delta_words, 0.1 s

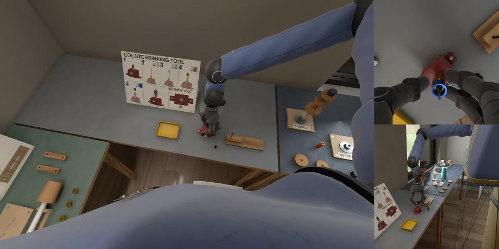R 104 828 422, 0 100 0, 53 0 -85, 22, tips 0 -23 177, 15 22 178, -15 22 178. Camera 915, 0 89 46, 100 0 0

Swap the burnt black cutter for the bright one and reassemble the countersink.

R left 1 up 1 near 1 ccw 26t500500500i500500500m500500500
